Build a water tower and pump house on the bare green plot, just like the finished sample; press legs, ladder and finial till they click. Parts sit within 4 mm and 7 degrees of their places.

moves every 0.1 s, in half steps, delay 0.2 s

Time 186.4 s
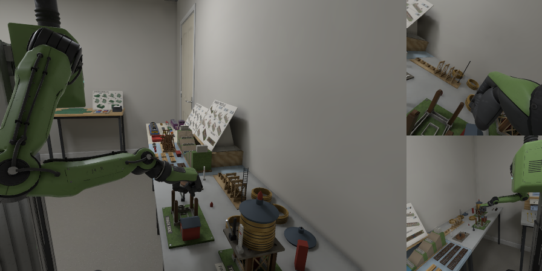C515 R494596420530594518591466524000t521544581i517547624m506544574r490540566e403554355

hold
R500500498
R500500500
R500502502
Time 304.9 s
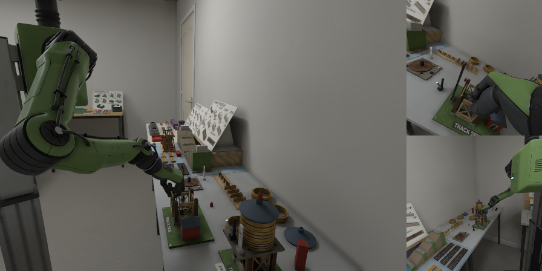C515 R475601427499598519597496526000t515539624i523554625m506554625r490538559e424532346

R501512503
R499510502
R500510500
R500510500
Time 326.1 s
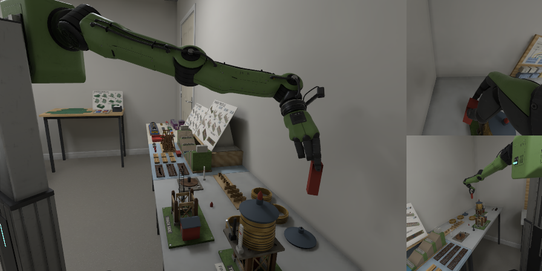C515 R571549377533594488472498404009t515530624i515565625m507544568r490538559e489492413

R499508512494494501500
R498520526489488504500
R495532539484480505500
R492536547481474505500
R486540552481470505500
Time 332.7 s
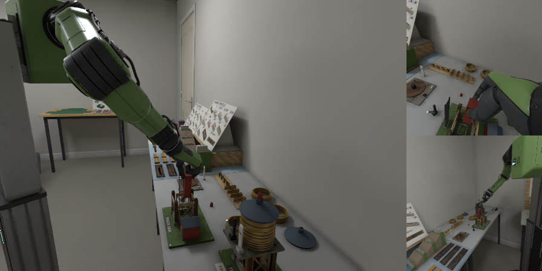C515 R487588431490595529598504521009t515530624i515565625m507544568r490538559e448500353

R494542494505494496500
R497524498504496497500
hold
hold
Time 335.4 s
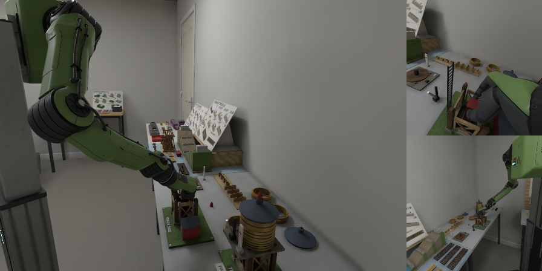C515 R485607429493594534597497526013t515528624i515567625m507544568r490538559e429520358

Rt500498500m500500505r500501504
Rr500501504
Rm499499503r500502504
R500494500m499500502
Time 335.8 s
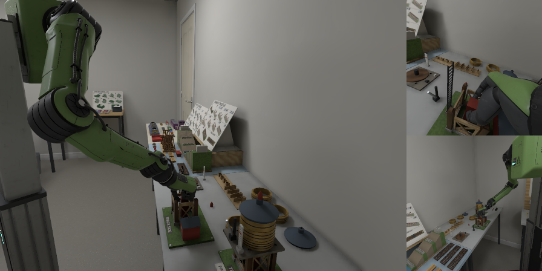C515 R485607429493594534597497526016t515525624i515569625m507544571r490539562e429520358

R500484500r500501502
R502472501499498502500
R501464503499496502500
R499462502499494502500
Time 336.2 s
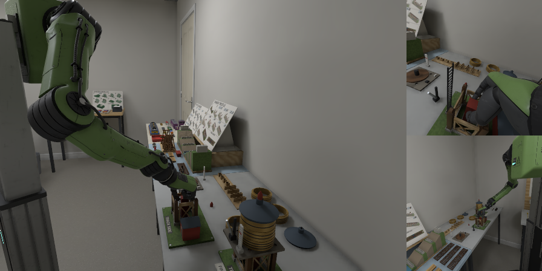C515 R485605429493594534597498526017t515525624i515569625m506544574r490540566e431517356

R499466502498494503500
R497476501
R499488502499498502500
hold
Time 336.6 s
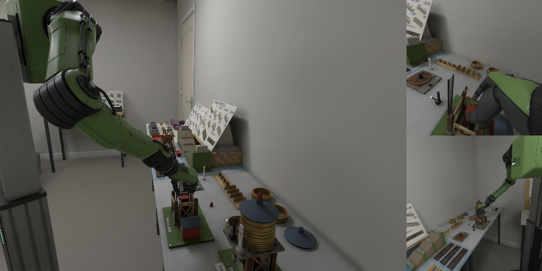C515 R485597429490594532595500530017t515525624i515569625m506544574r490540566e438509354

hold
hold
Rt500499500i500502500m500500501
R500500500t499491502i501511502m500501512
Rt499478502i503523502m499510532
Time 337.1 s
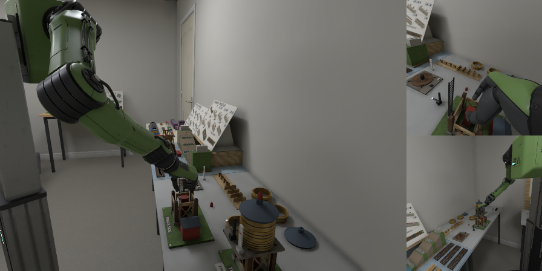C515 R485596429489594532595500530017t515524624i515570625m506544574r490540566e438508353

Rt500470499i505526500m499539546
Rt501474497i506523497m501559536
Rt501484497i505514497m501544517
Rm501526501
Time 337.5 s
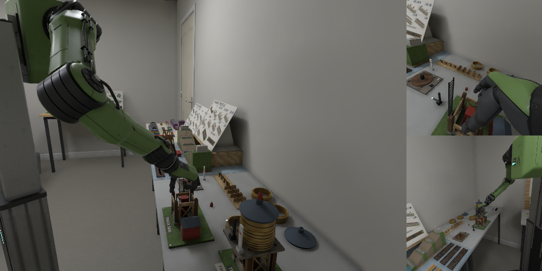C515 R485596429489594532595500530080t515495625i520599626m505580624r490540566e438508353

hold
hold
R500480512497500498500t500508501i501491501m500491500
R500458525492498498500t500511501i501488500m500487500
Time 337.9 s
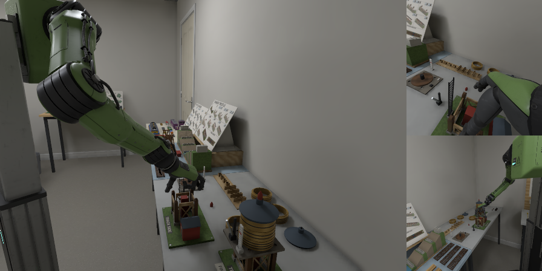C515 R485596429489594532595501530096t515488623i523604625m506606625r490540566e438508353

R498442536490498494500t500514501i500489500m500487500
R495434541488498493500t500512500i500490499m500488500
R488438546492500491500t500512500i500488500m500488500
R482450547496498491500t500513500i500487500m500488500
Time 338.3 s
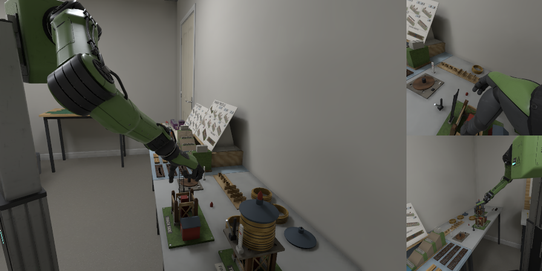C515 R484586436492596525595499531071t515503625i524590625m506590625r490540566e446503354

R483468546500498491500t500512500i500487500m500488500
R486484545502498492500t500510500i500488500m500488500
R491504548502498492500t500509500i500495500m500495500
R497520554502498492500t500502500i500496500m500495500
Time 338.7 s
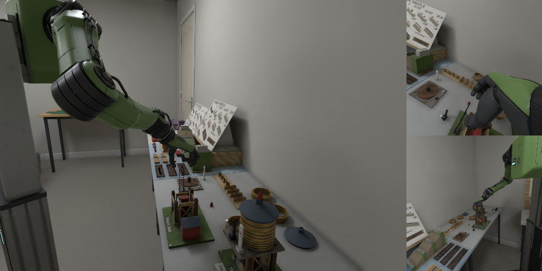C515 R481578445499597524594493532040t515518624i524573625m506574625r490540566e440511356

R502538565502496492500t500503500
R504552578501494494500i500499500m500499500
R506560586497494496500t500507498i500497499m500497499r500500498
R510562588494492499500t500502500i500499500m500499500r500500501
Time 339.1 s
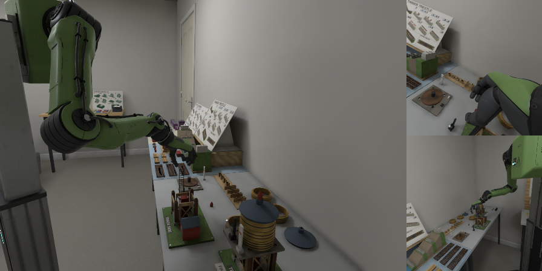C515 R482587461503597525593488535031t515523624i524569625m506569625r490540566e424534372

R510564588493490501500t500504500i500498500m500497500r500500499
R510564588492488502500t500500501i500501500m501500500r500500501
R510564588492486502500t500499500i500501500m500501500
R508562587492486502500
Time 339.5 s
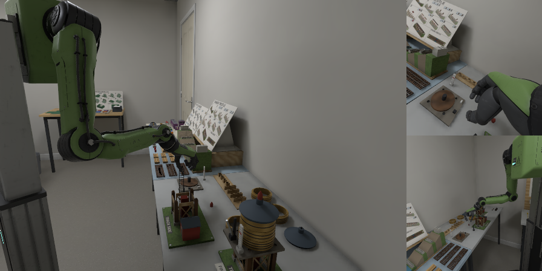C515 R484601480500598520590491543026t515527624i524568625m506567625r490540566e417548397

R507556582494486503500
R505548572494486503500
R506538554495490502500
R504526537497492501500
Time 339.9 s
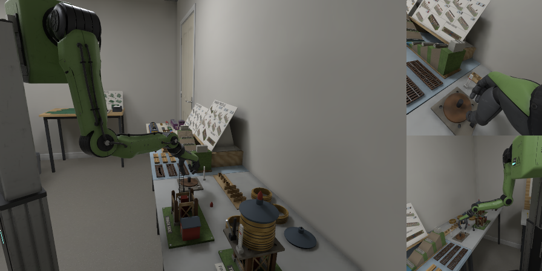C515 R485612496496599514585495552028t515525624i524568625m506568625r490540566e420551419

R501514519
hold
hold
hold
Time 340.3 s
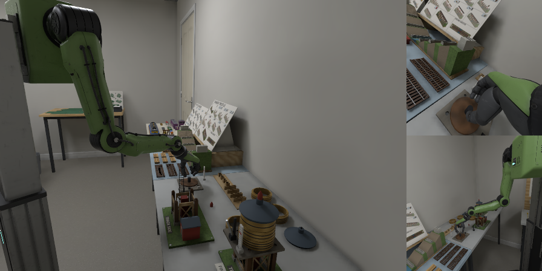C515 R485615500496599514584496555028t515525624i524568625m506568625r490540566e421550425

hold
hold
R503510499499502502500
R503522499498502503500
R503528499
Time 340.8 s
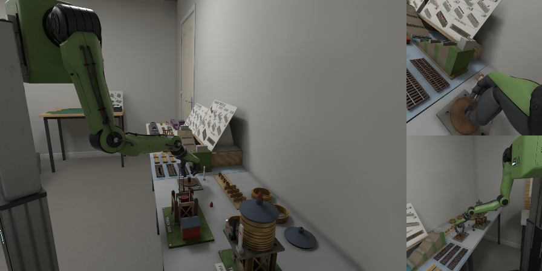C515 R486617500495599513584497554028t515525624i524568625m506568625r490540566e422550425

R502528501
R500518500
hold
hold
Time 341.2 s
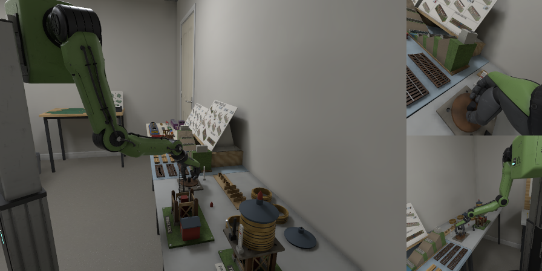C515 R486621500495599513584498554028t515525624i524568625m506568625r490540566e423550427

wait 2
Rt500504500i500496500m500496500
hold
Rt500504500i500496500m500496500
Rt500504500i500496500m500496500
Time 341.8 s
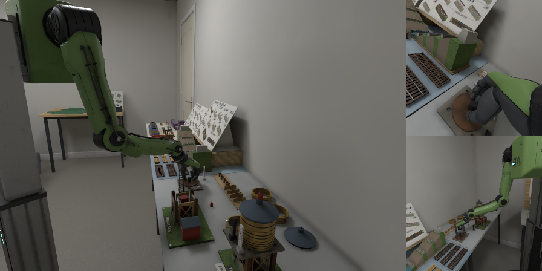C515 R486621500495599513584498554021t515529624i524565625m506565625r490540566e423550427

Ri500496500m500496500
Rt500503500i500496500m500496500
Rt500504500i500496500m500496500
Ri500496500m500496500
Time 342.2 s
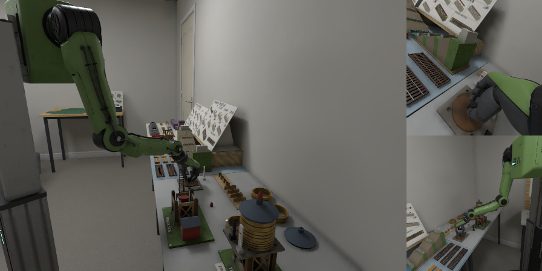C515 R486621500495599513584498554013t516532624i524560625m506560625r490540566e423550427

Rt499499500i500495500m500495500
Rt500501500i500499500m501500500
Rt500507498i499499499m500499499r500500499
Rt501512496i499498498m500498498r500500497
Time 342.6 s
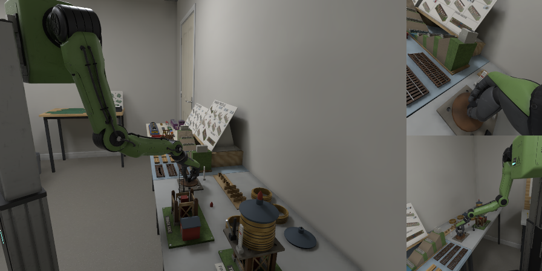C515 R486621500495599513584497554011t515532625i524557626m506557626r490540566e423550427

Rt501513496i499496498m500495497
Rt501510497i499494498r500500497
Rr500500497
Rr500500497
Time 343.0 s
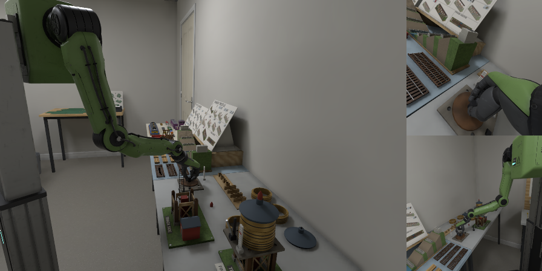C515 R486621500495599513584498554008t516535624i524558625m507558625r490540562e423550427

Rr500500497
hold
Rm499495498r500501497
R500492500
R500478500
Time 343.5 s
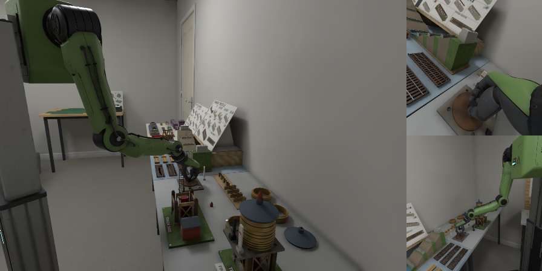C515 R486621500495599513584498554008t515535624i524558625m506558625r490541558e423550427

R500466500r500501499
R498458499501500498500
R499458490500504500500
R499462477500510504500r500501499
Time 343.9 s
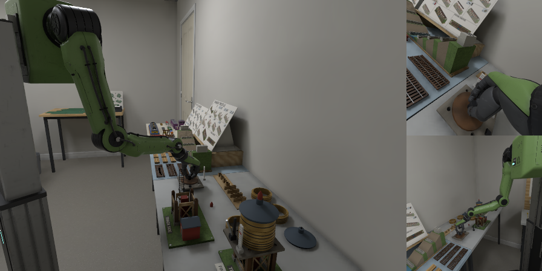C515 R486616500495599513584497554008t515535624i524558625m506557625r490542557e422550425

R499464461500516509500
R500458447498524512500
R501454436497530514500
R501456429494532515500
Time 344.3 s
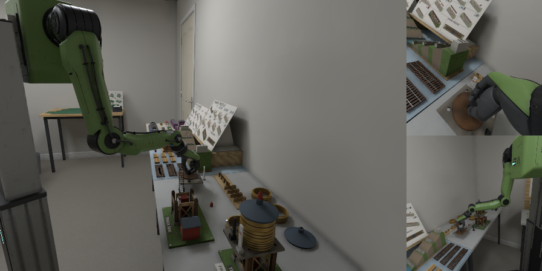C515 R486606492491599513590502543008t515535624i524558625m506557625r490543556e421550417

R496468429492532514500
R496480434494530510500
R496492445496526507500
R496498459497520505500
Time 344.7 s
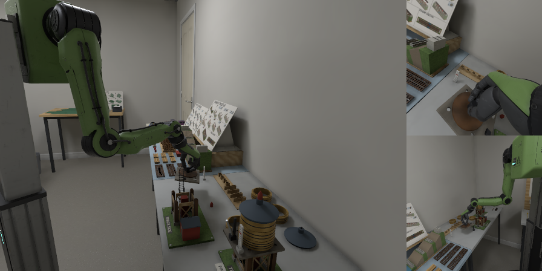C515 R485600479485598512596512524008t515535624i524558625m506557625r490543556e423549406

R498500476498512503500
R499500490
hold
hold
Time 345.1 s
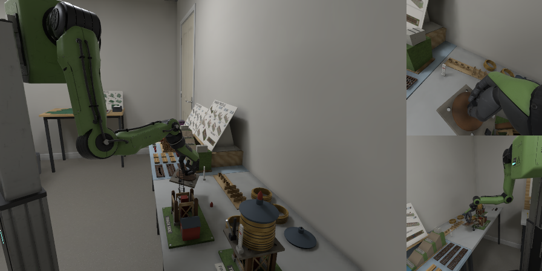C515 R484599471483598513598515511008t515535624i524558625m506557625r490543556e423548402

B500500501
B500500511
B500500528
B500500547
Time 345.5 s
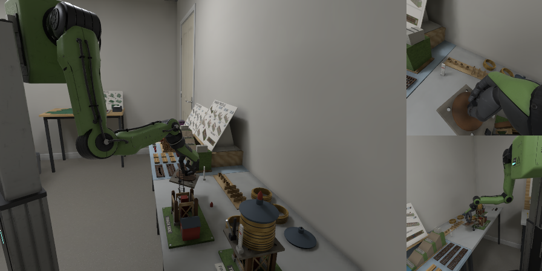C515 R484599472483598513598515512008t515535624i524558625m506557625r490543556e423548403

R500500504 B500500558
B500500561
B500500554
B500500541
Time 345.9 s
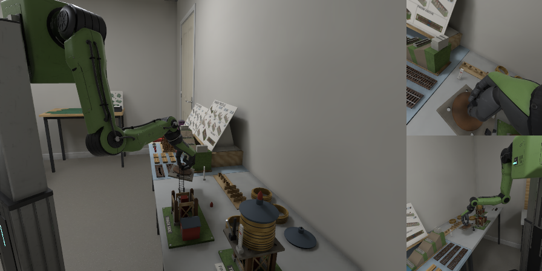C515 R477599491481598510595515528008t515535624i524558625m506557625r490543556e428548412

B500500523
hold
R500498497
hold
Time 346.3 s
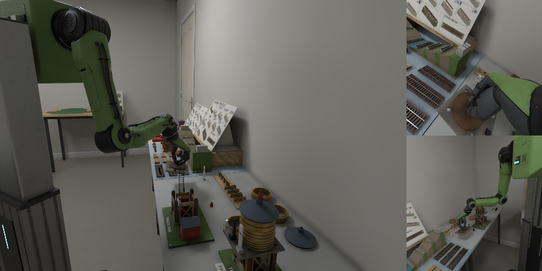C515 R472599500481598508592515535008t515535624i524558625m506557625r490543556e430548418

hold
hold
R500498497
R508486483499508499500
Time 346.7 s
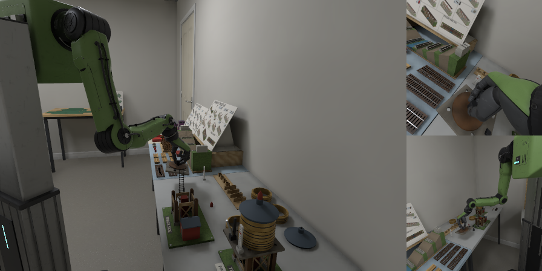C515 R472599499481598508593515535008t515535624i524558625m506557625r490543556e430548417

R517472464497516497500
R525456441496524496500
R530446427493528493500
R534438420491532492500
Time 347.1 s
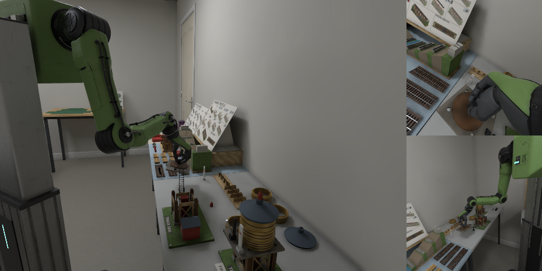C515 R476593492483598509596514525008t515535624i524558625m506557625r490543556e434545411

R534436417490536490500
R532440417490536488500
R529444420490536488500
R523452420491536486500
